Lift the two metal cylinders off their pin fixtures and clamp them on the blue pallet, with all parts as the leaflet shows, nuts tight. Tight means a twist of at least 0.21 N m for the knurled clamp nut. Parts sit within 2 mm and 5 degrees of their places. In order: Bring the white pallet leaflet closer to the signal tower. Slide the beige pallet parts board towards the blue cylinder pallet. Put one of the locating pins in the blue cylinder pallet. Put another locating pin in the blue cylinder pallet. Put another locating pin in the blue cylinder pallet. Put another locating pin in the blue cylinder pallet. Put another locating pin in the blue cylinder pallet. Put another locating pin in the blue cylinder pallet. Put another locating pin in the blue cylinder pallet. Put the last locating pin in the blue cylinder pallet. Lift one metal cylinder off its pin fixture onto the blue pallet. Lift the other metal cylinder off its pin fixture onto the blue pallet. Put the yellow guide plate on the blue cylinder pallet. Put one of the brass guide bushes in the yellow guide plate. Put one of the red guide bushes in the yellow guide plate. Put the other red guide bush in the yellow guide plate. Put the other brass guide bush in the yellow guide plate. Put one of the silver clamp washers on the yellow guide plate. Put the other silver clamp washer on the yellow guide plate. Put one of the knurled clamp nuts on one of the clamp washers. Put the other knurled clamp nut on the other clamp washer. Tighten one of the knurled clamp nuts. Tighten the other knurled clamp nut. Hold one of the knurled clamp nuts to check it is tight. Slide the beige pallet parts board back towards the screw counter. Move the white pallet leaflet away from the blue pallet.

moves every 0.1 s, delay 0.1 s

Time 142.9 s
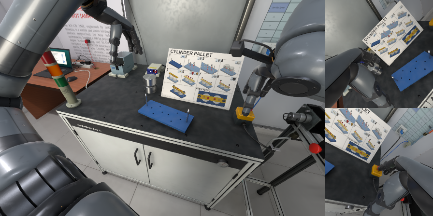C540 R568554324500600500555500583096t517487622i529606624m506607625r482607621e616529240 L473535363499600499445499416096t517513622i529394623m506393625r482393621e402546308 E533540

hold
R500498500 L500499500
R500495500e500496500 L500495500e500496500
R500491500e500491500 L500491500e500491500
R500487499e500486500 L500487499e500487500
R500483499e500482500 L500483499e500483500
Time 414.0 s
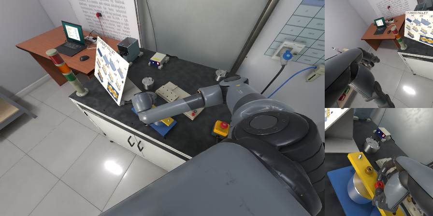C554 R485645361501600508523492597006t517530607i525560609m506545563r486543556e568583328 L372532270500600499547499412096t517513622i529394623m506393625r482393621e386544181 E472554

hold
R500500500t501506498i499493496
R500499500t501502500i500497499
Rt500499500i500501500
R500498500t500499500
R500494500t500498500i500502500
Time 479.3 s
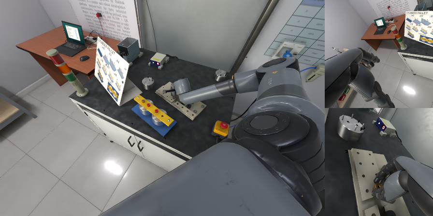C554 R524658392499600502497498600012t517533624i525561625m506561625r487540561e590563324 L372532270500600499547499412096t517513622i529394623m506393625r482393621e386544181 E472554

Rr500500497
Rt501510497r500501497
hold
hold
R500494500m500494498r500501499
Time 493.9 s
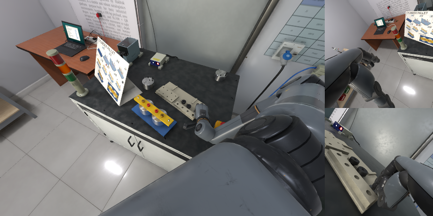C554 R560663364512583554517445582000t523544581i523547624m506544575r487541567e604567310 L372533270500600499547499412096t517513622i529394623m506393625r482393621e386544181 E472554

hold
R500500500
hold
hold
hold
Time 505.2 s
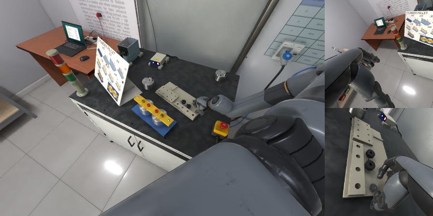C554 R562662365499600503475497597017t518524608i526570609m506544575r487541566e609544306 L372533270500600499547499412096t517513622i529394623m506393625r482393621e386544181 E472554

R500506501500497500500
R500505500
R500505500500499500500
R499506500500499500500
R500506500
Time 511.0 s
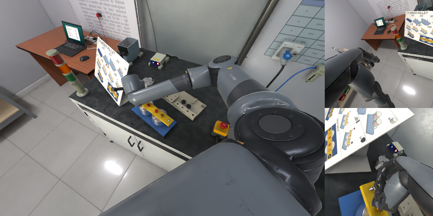C554 R469638376500600503505497600008t517529608i525561609m506545565r487542558e555568337 L372533270500600499547499412096t517513622i529394623m506393625r482393621e386544181 E472554

R501503501498501509500
R501503501497500512500
R501503501497500512500
R501502500498500507500
hold
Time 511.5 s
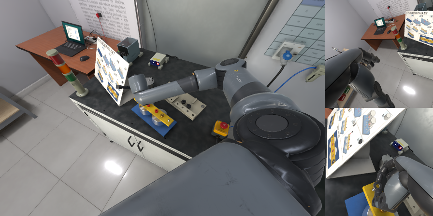C554 R468640377483599500506501600008t517529608i525561609m506545565r487542558e561570335 L372532270500600499547499412096t517513622i529394623m506393625r482393621e386544181 E472554

hold
hold
R500502500
R500504501
R500506501
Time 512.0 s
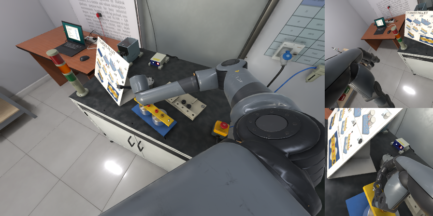C554 R468640377483598499506502600008t517529608i525561609m506545565r487542558e562570335 L372533270500600499547499412096t517513622i529394623m506393625r482393621e386544181 E472554

R500506500
R500506499
R500505499
R500499500
hold
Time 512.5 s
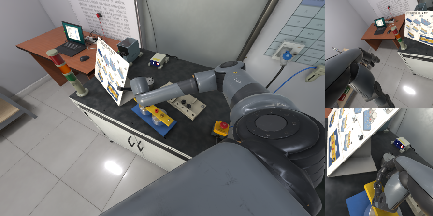C554 R468643377483599499506502600008t517529608i525561609m506545565r487542558e562572335 L372533270500600499547499412096t517513622i529394623m506393625r482393621e386544181 E472554

hold
hold
hold
hold
R501497500
R501493500
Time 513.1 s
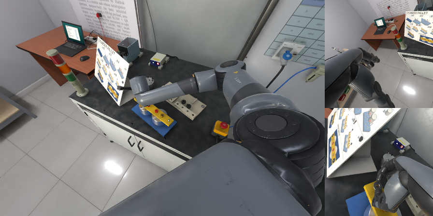C554 R468642377483598499506502600008t517529608i525561609m506545565r487542558e562572335 L372533270500600499547499412096t517513622i529394623m506393625r482393621e386544181 E472554

R500491500
R500492500
R500495500
hold
hold
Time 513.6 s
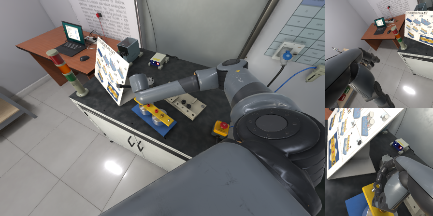C554 R468639377483598499506502600008t517529608i525561609m506545565r487542558e563570335 L372533270500600499547499412096t517513622i529394623m506393625r482393621e386544181 E472554

hold
R500502500
R500504500
R500506499
R500506499
R500505500
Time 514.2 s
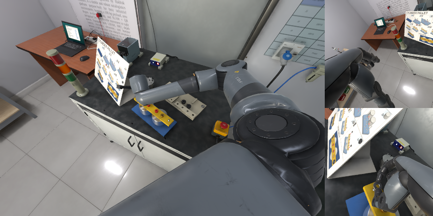C554 R468640377483598499506502600008t517529608i525561609m506545565r487542558e562571335 L372533270500600499547499412096t517513622i529394623m506393625r482393621e386544181 E472554

R500505500
R500505500
R500505500
R500505500
R500505500
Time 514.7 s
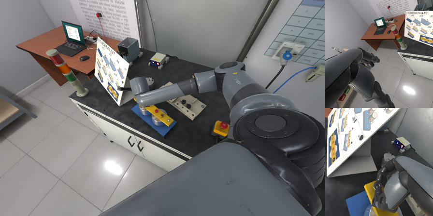C554 R468643377483598499506502600008t517529608i525561609m506545565r487542558e562573335 L372533270500600499547499412096t517513622i529394623m506393625r482393621e386544181 E472554

R500505500
R500504500
R500504500
hold
hold
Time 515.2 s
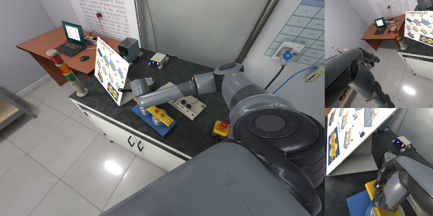C554 R468645377483598500506502600008t517528608i525561609m506545565r487542558e561574334 L372533270500600499547499412096t517513622i529394623m506393625r482393621e386544181 E472554

R500500500
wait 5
Rt500502499i500498499
R500499500t500501500i500499500
Rt500499500i500501500
R500498500t500498500i500502500
R500494500t500497500i500503500
R502489500t500493501i501508500m500499504r500499503
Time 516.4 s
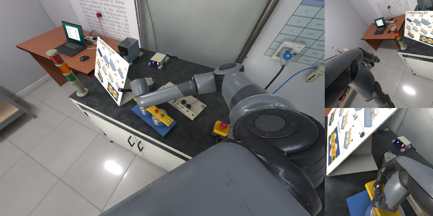C554 R468645377483598499506502600009t517528608i525561609m506545565r487542558e561574334 L372533270500600499547499412096t517513622i529394623m506393625r482393621e386544181 E472554

R512487500500501500500t500496500m500500506r500499505
R524488500501503499500m500500506r500499506
R539494500501506498500m500500506r500499505
R550501499500507497500r500500504e534488492
R554505499500508497500e534487490
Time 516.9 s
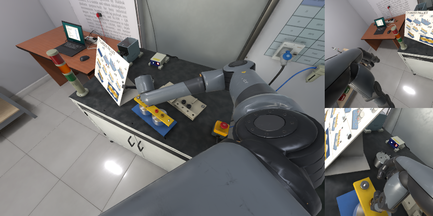C554 R478640377484599501510500599018t517523608i526569609m506544572r487540564e570570333 L372533270500600499547499412096t517513622i529394623m506393625r482393621e386544181 E472554

R555507499500508497500m500500501e535487487
R554507499500508497500m500500501e532487486
R553507500499508497500e530486485
R553508500499508497500e528486484
R554508499500508497500e525485484
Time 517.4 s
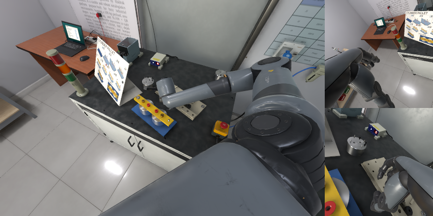C554 R507643376489599503525500597018t517523608i526569609m506544575r487541567e588563326 L372533270500600499547499412096t517513622i529394623m506393625r482393621e386544181 E472554

R554508499500508497500e525481483
R554507499499508497500
R553507500499507497500
R554507500499507497500
R554507500500508497500
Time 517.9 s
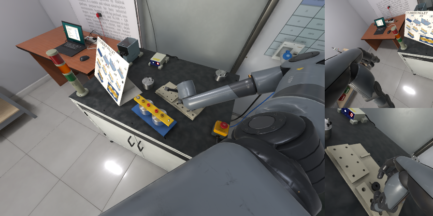C554 R533646375494600504537499593018t517523608i526569609m506544575r487541567e600554317 L372532270500600499547499412096t517513622i529394623m506393625r482393621e386544181 E472554

R554508499500508497500
R553511499499508497500
R550514499499507498500
R540517499499506498500
R529519500500504498500
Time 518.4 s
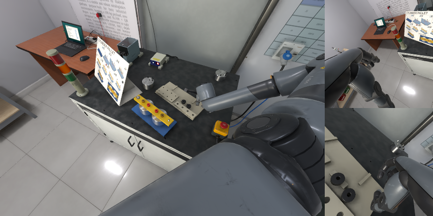C554 R562651375500600503550497587018t517523608i526569609m506544575r487541567e607546309 L372532270500600499547499412096t517513622i529394623m506393625r482393621e386544181 E472554

R515518500500502499500
R506515500
R501508500
hold
hold
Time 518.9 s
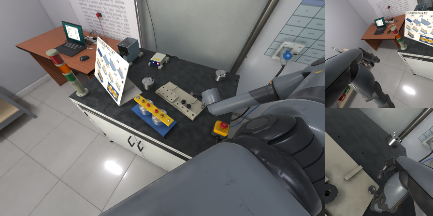C554 R573660375501600503554497584018t517523608i526569609m506544575r487541567e607550309 L372532270500600499547499412096t517513622i529394623m506393625r482393621e386544181 E472554

hold
R500501500
R500504500500501500500
R500506500
R500506500
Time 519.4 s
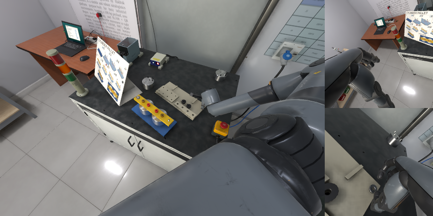C554 R573661375502600503555497584018t517523608i526569609m506544575r487541567e607550310 L372532270500600499547499412096t517513622i529394623m506393625r482393621e386544181 E472554

R501505499
R500505499
R500506500e497502504
R500506500
R500505500
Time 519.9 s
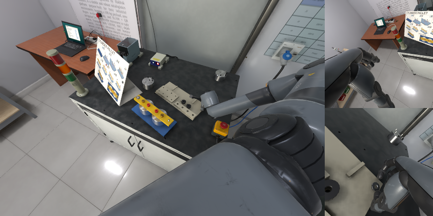C554 R574665375502600503555497583018t517523608i526569609m506544575r487541567e606553311 L372533270500600499547499412096t517513622i529394623m506393625r482393621e386544181 E472554

R500506499
R500506500
R500505500
R500504500
R500500500
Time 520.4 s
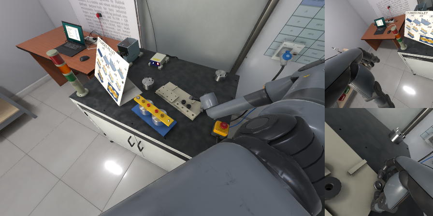C554 R573667375502600503555497583018t517523608i526569609m506544575r487541567e605555311 L372533270500600499547499412096t517513622i529394623m506393625r482393621e386544181 E472554

hold
hold
hold
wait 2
Rt501502500i500497500
Rt500505500i499495500
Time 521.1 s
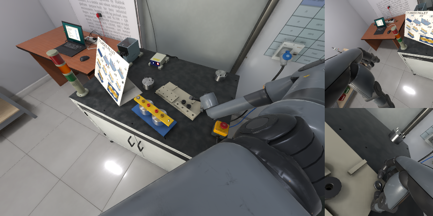C554 R573667375502600503555497583017t517523608i526569609m506544575r487541567e605555311 L372533270500600499547499412096t517513622i529394623m506393625r482393621e386544181 E472554

Ri499495500
R500501500i500495500
Rt500502500i499495500
R501502500i499495500
Rt500503500i500499500
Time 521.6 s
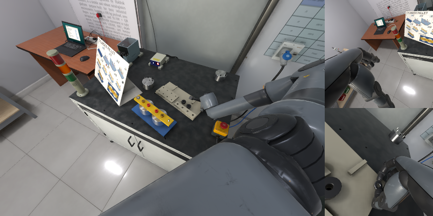C554 R574667375502600503555497583009t517527608i525562609m506544575r487541567e605555311 L372533270500600499547499412096t517513622i529394623m506393625r482393621e386544181 E472554

R500502500t501500500i500498499
R500501500t501502499i500497498m500500497r500500497
Ri500496498
R500501500t500504499i499495498m500500497r500500497
Rt500503499m500500497r500500497
Rm500500497r500500497
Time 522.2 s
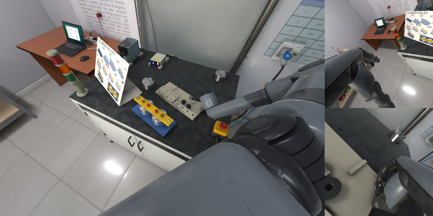C554 R573667375501600503555497583008t517528607i525561609m506544572r487541563e605555311 L372533270500600499547499412096t517513622i529394623m506393625r482393621e386544181 E472554

Rm500500497r500500497
hold
R500500500m500500497r500501498
R500496500
R500491500
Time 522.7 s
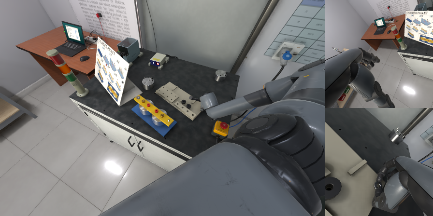C554 R573667375502600503555497583008t517529607i525561609m506544567r487541559e605555311 L372533270500600499547499412096t517513622i529394623m506393625r482393621e386544181 E472554

R496484498
R489479493500499500500
R478477486500497500500
R468478479500496500500
R463479475500495500500
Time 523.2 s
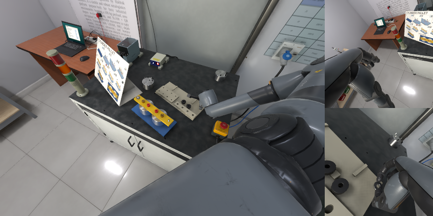C554 R567657370501600503553497585008t517529608i525561609m506544566r487542559e606549310 L372533270500600499547499412096t517513622i529394623m506393625r482393621e386544181 E472554

R461481474499495500500
R461482474499495500500
R460483473500495500500
R459483473500495500500
R460483474500495500500e491510511 Le500500500
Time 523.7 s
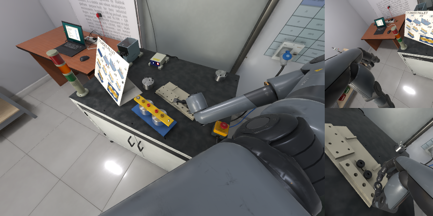C554 R545647356501600503545497589008t517528608i525561609m506544566r487542559e606549311 L372533270500600499547499412096t517513622i529394623m506393625r482393621e386544181 E472554

R460483474500495500500
R460483474500495500500
R467486478499496500500
R474490482499496500500
R477492485500497500500e497536497
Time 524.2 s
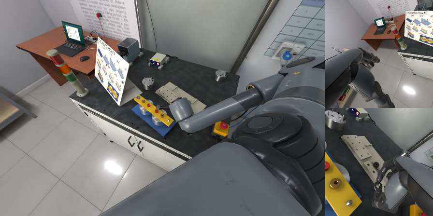C554 R526639343501600503537497593007t517529608i525561609m506544566r487542559e600557317 L372533270500600499547499412096t517513622i529394623m506393625r482393621e386544181 E472554

R478492486500497501500e498548489
R480494485500498500500e493543492
R481497487500498500500e488531498
R486504491500498500500e490521499
R493507496
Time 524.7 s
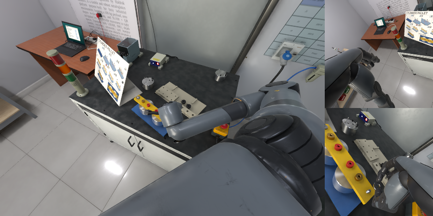C554 R514636336501600502532497595007t517528608i525561609m506544566r487542559e596576315 L372533270500600499547499412096t517513622i529394623m506393625r482393621e386544181 E472554

R497505498
hold
hold
R501500500
R501500500500500501500
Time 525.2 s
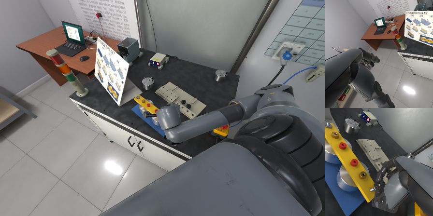C554 R513638335501600503531497595007t517528608i525561609m506544566r487542559e594579315 L372533270500600499547499412096t517513622i529394623m506393625r482393621e386544181 E472554

R501501500500500504500
R501502501501500506500
R502502501501500507500
R502502501500500507500
R502503500500500504500
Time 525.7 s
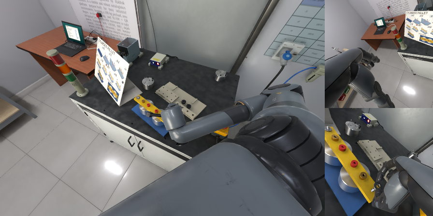C554 R514639335492600503531499595007t517528608i525561609m506544566r487542559e598577313 L372533270500600499547499412096t517513622i529394623m506393625r482393621e386544181 E472554

R501504500
R500505500
R499505500
R500505500
R500505500
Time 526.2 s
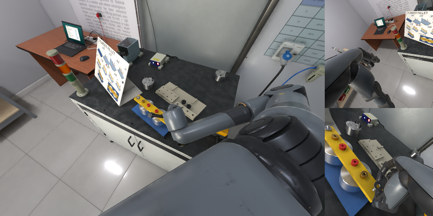C554 R514641336490599504531500595007t517528608i525561609m506544566r487542559e600576311 L372533270500600499547499412096t517513622i529394623m506393625r482393621e386544181 E472554

R500505500
R500505500
R500505499
R500500500
hold
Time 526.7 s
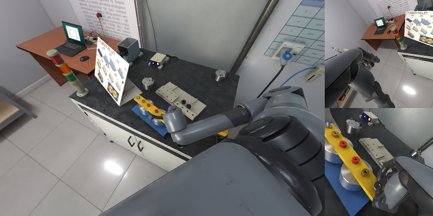C554 R514644335490599504531500595007t517529608i525561609m506544566r487542559e599578311 L372533270500600499547499412096t517513622i529394623m506393625r482393621e386544181 E472554

hold
hold
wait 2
R500499500
R500498500
R500497500
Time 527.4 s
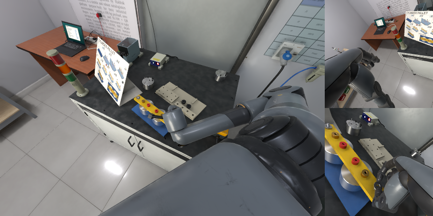C554 R514643336490599504531500595007t517528608i525561609m506544566r487542559e599578311 L372533270500600499547499412096t517513622i529394623m506393625r482393621e386544181 E472554

R500497500
hold
R500502500
R500504500
R500505499
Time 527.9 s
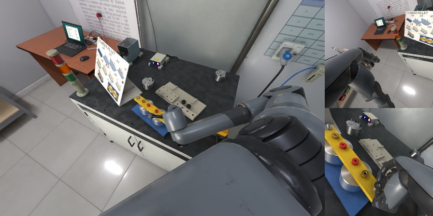C554 R514643336490599504531500595007t517528608i525561609m506544566r487542559e599577311 L372533270500600499547499412096t517513622i529394623m506393625r482393621e386544181 E472554

R500505499
R500499500
hold
hold
hold
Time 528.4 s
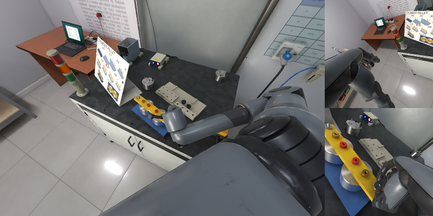C554 R514643335490599504531500595007t517528608i525561609m506544566r487542559e599578311 L372533270500600499547499412096t517513622i529394623m506393625r482393621e386544181 E472554

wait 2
R501497500
R501493500
R500492500
R500492500
R500495500
R500498500
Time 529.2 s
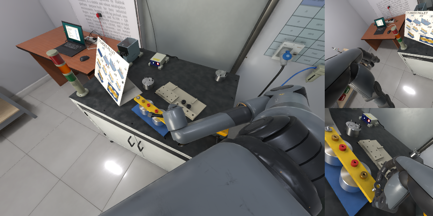C554 R514640335490599504531500595007t517528608i525561609m506544566r487542559e600576311 L372533270500600499547499412096t517513622i529394623m506393625r482393621e386544181 E472554

hold
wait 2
R500502500
R500505500
R500506500
R500506500
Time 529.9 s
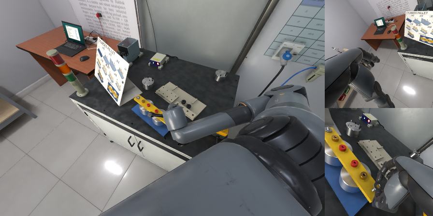C554 R514640335490599504531500595007t517528608i525561609m506544566r487542559e599577311 L372533270500600499547499412096t517513622i529394623m506393625r482393621e386544181 E472554

R500505499
R500505499
R500505500
R500505500
R500504500
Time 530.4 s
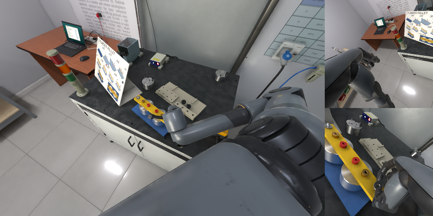C554 R514643335490599504531500595007t517528608i525561609m506544566r487542559e599578311 L372533270500600499547499412096t517513622i529394623m506393625r482393621e386544181 E472554

R500504500
R500505500
R500505500
R500504500
R500503500
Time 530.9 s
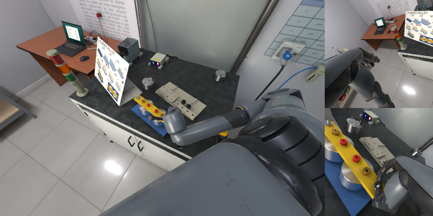C554 R514646335490599504531500595007t517528608i525561609m506544566r487542559e599580310 L372533270500600499547499412096t517513622i529394623m506393625r482393621e386544181 E472554

hold
R500500500
hold
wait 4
Ri500497499m500500499r500501499
R500499500t500501499i500499499r500500499
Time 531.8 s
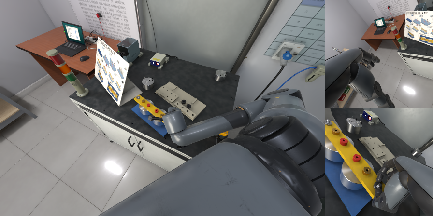C554 R514646335490599504531500595007t517529608i525561609m506544566r487542559e599580310 L372533270500600499547499412096t517513622i529394623m506393625r482393621e386544181 E472554

Rt500499500i500501500m500500501r500499500
R500498500i500501500m500500501r500499501
R500494500t500497500i500502500
R501490501500499500500t500493501i501508500m500500503r500500503
R504489506500495499500t500490500i501512500m500500505r500499505
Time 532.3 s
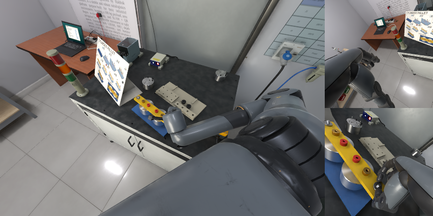C554 R514645335490599504531500595009t517527607i525562609m506544566r487541559e599579310 L372533270500600499547499412096t517513622i529394623m506393625r482393621e386544181 E472554

R506490511500490499500t501493500m500500506r500499505
R509495515500486499500m500500505r500499505
R510500518500484499500r500500503
R511504519500483499500m500500502
R511505519500482500500
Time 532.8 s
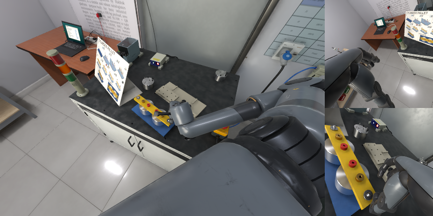C554 R517641342492600502513499599024t517518608i526574609m506544574r487540566e605567310 L372533270500600499547499412096t517513622i529394623m506393625r482393621e386544181 E472554

R510505519501482500500
R510505519501482499500
R511506519501482499500
R511506519500483500500
R511506519500483500500
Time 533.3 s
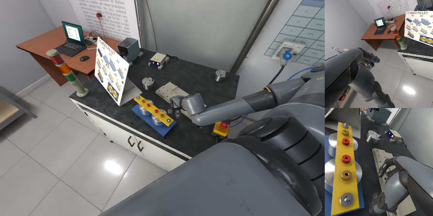C554 R523644352494600500479499598024t518518608i526574609m506544574r487540566e608554307 L372533270500600499547499412096t517513622i529394623m506393625r482393621e386544181 E472554

R511506519501482499500
R511507519501482499500
R510507519501483500500
R510506519501483500500
R511506519501483499500
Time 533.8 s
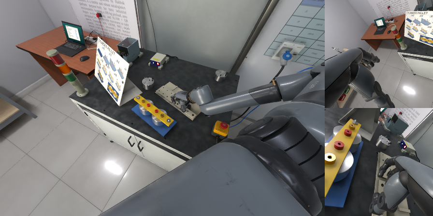C554 R529647362495600499448498586024t518518608i526574609m506544574r487540566e609549307 L372533270500600499547499412096t517513622i529394623m506393625r482393621e386544181 E472554

R511507519501482499500
R510507518501482500500
R509506517501484500500
R508506515501486500500
R508506515501487500500
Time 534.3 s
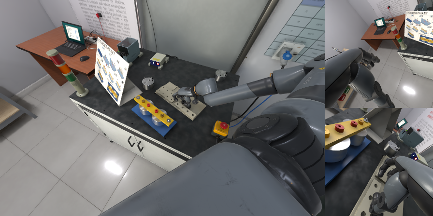C554 R534651372496600499424498565024t518518608i526574609m506544574r487540566e605547311 L372533270500600499547499412096t517513622i529394623m506393625r482393621e386544181 E472554

R509507517501485499500e477487523
R511508519501483499500
R513511518501483499500
R511512515501486499500
R507512509500490500500
